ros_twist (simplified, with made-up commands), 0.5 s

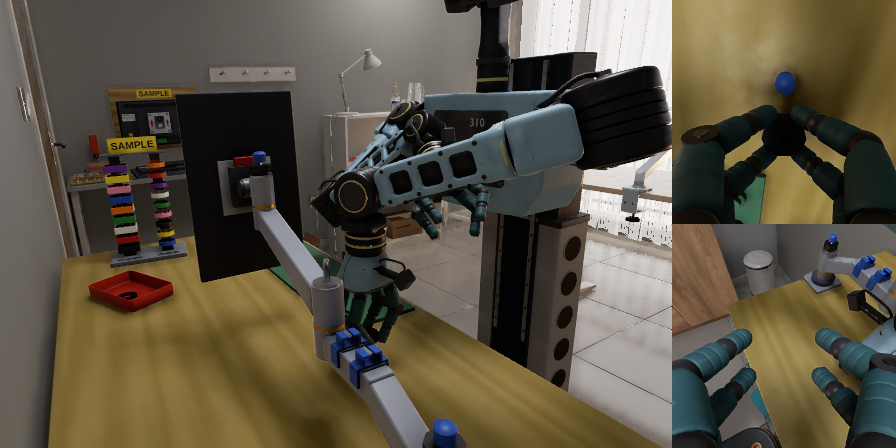R 310 174 986, 37 75 -56, 90 -44 0, 48, tips 19 -32 131, 19 32 131, -19 32 131, -19 -32 131. L 461 149 830, 0 0 -100, 99 13 0, 9, tips 19 13 130, 19 -13 130, -19 -13 130, -19 13 130. Base. Camera 794 665 1180, -47 -84 -27, -87 49 -4

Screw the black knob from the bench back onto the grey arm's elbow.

right_twist: {linear: {x: 0.000, y: 0.000, z: 0.000}, angular: {x: 0.00, y: 0.00, z: 0.00}}
right_gripper: {position: 0.049}
right_thumb: {thumb_x: 0.000, thumb_y: 0.000, thumb_z: 0.000}
right_index: {index_x: 0.000, index_y: 0.000, index_z: 0.000}
right_middle: {middle_x: 0.000, middle_y: 0.000, middle_z: 0.000}
right_ring: {ring_x: 0.000, ring_y: 0.000, ring_z: 0.000}
left_twist: {linear: {x: 0.018, y: 0.011, z: 0.101}, angular: {x: 0.00, y: 0.00, z: 0.62}}
left_gripper: {position: 0.000}
left_thumb: {thumb_x: 0.000, thumb_y: 0.000, thumb_z: 0.000}
left_index: {index_x: 0.000, index_y: 0.000, index_z: 0.000}
left_middle: {middle_x: 0.000, middle_y: -0.002, middle_z: 0.001}
left_ring: {ring_x: 0.000, ring_y: 0.000, ring_z: 0.000}
cmd_vel: {linear: {x: 0.000, y: 0.000}, angular: {z: 0.000}}
